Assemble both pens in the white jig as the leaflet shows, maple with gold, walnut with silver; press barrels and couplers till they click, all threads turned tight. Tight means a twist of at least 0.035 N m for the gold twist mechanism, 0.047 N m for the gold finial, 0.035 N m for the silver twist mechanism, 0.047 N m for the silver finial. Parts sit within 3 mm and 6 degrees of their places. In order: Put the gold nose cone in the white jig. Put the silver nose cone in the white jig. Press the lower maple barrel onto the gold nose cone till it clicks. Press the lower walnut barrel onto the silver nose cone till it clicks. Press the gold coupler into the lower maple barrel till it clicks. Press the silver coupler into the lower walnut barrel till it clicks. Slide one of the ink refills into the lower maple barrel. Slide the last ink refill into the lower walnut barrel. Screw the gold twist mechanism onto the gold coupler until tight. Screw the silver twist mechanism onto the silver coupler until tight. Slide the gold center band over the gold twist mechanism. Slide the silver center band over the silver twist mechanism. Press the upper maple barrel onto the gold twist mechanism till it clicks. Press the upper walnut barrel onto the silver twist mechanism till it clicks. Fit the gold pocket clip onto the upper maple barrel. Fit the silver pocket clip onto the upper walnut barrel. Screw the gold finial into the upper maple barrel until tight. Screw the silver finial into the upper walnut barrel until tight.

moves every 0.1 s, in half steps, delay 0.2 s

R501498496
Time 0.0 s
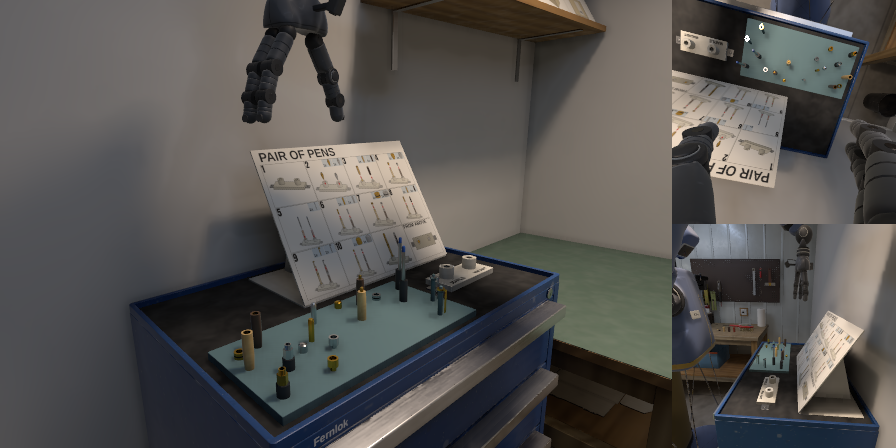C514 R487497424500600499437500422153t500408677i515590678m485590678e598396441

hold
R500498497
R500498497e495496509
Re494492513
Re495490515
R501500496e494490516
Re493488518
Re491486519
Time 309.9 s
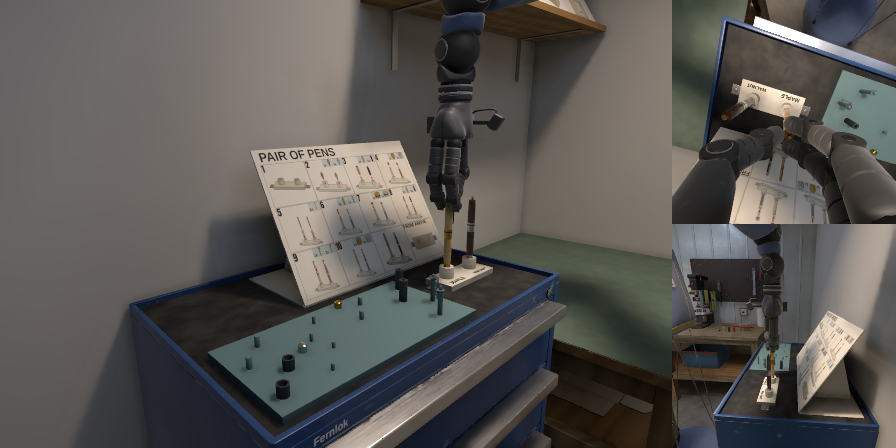C514 R554538449500600500443500418000t500488677i515510678m485509678e656421471

Ri500508500m500509500
hold
Ri500504500m500505501
R498494496t500497500
R498478496i500499500m500500501
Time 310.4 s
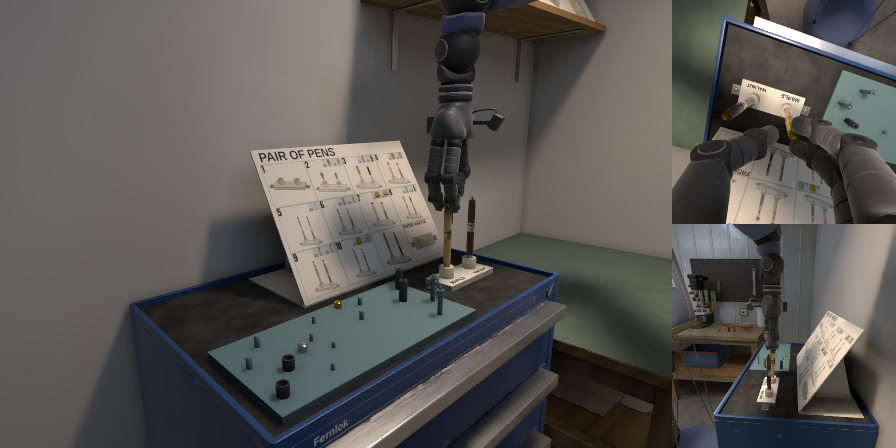C514 R554538449500600500443500418015t500482677i515519678m485519678e656421471

R500462494500502500500t500498500i500499500m500499500
R496452483500506500500
R489456467500512500500
R477488444500522500500e463488497
R469526426500530500500e439500500
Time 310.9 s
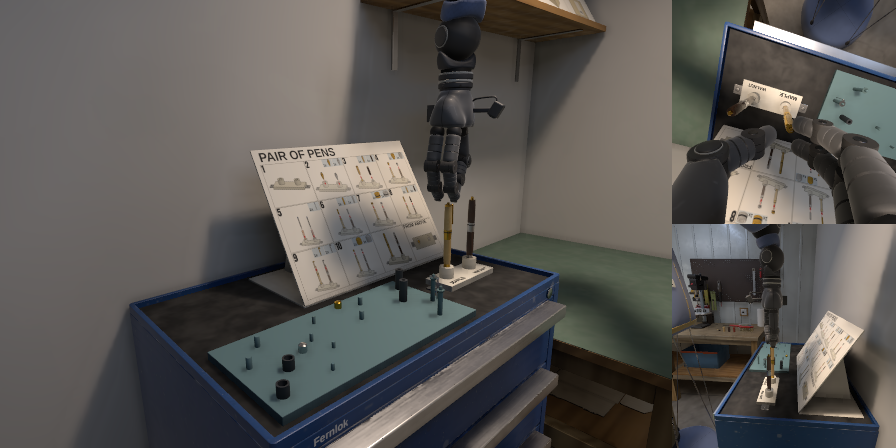C514 R553530447499600500440500420018t500479677i515519678m485520678e656417470

R468546424500534500500e435514505
R471552433500536500500e441522507
R475560437499536502500e441530507
R480562440499530502500
R487558454499522502500
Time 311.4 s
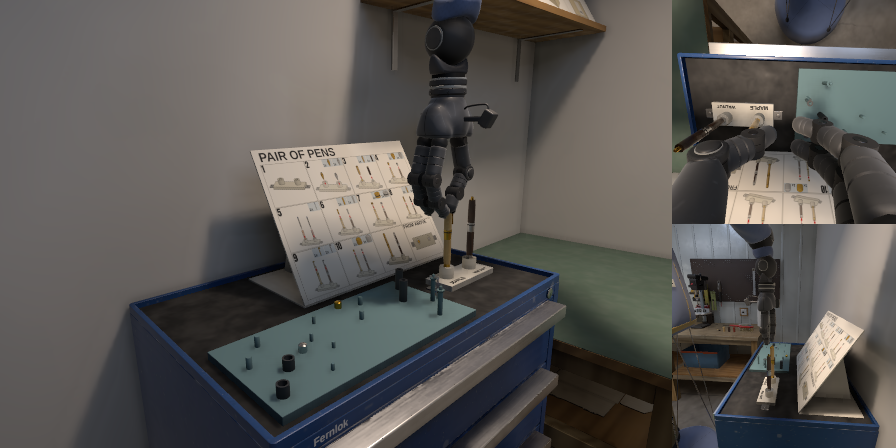C514 R545540429500600501419501442018t500479677i515519678m485520678e636419470

R489554470499516502500
R494542482
R498528490
R500514494
hold
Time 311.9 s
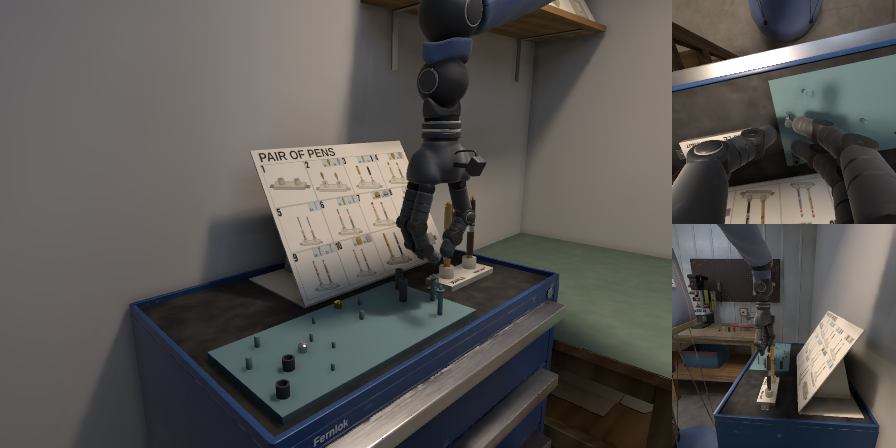C514 R542555420500600500411500455018t500479677i515519678m485520678e627427471

hold
R500506497e500504500
R500516497
R500522497
R500524497
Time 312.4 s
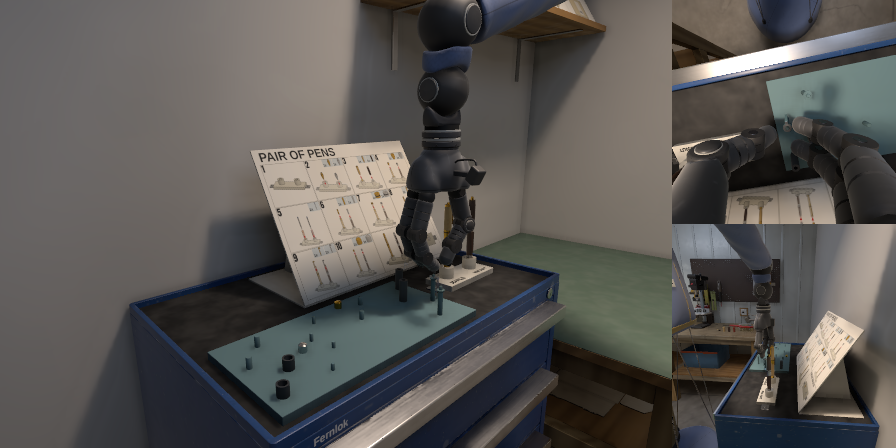C514 R542558420500600500411500455018t500479677i515519678m485520678e626428472

R500520497
R500512497
R500504497
hold
R501498496t500505500i500496500m500495500
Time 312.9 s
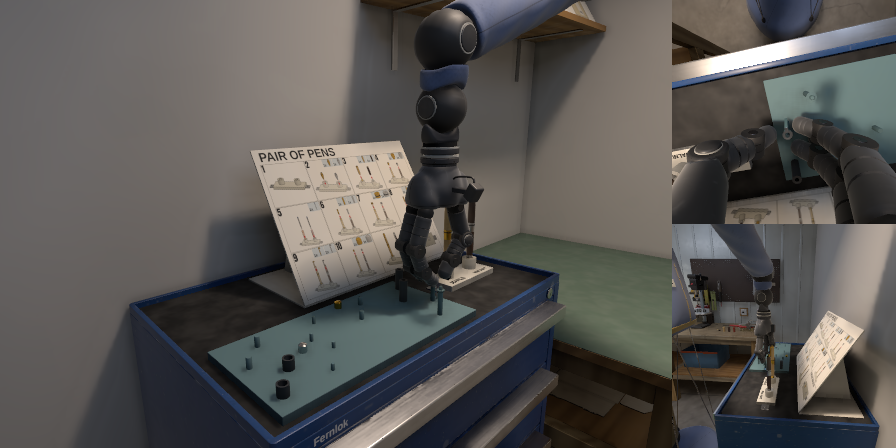C514 R542563420500600500411500455018t500479677i515519678m485520678e624431472

Ri500495500
Rt500505500m500494500
Rt500506500i500495500m500494500
Rt500505500i500495500m500494500
Rt500505500i500495500m500494500
